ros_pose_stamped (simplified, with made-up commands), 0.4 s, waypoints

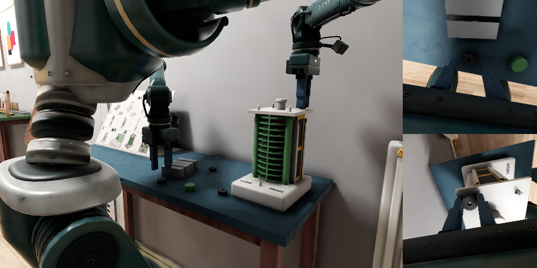R 477 -208 244, 0 0 -100, -99 -16 0, 25. L 226 93 51, 0 0 -100, 16 -99 0, 46. Base. Camera -184 -521 285, 67 72 -18, 73 -68 0
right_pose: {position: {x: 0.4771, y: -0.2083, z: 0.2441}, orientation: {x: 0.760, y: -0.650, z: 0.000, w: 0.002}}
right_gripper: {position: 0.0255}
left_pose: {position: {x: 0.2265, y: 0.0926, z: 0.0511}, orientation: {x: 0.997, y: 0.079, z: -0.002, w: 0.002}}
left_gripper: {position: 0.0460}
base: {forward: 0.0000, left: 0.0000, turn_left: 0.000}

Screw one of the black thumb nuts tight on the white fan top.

right_pose: {position: {x: 0.4765, y: -0.2091, z: 0.2441}, orientation: {x: 0.410, y: -0.912, z: 0.000, w: 0.002}}
right_gripper: {position: 0.0176}
left_pose: {position: {x: 0.2264, y: 0.0923, z: 0.0511}, orientation: {x: 0.997, y: 0.079, z: -0.002, w: 0.002}}
base: {forward: -0.0002, left: -0.0001, turn_left: 0.000}
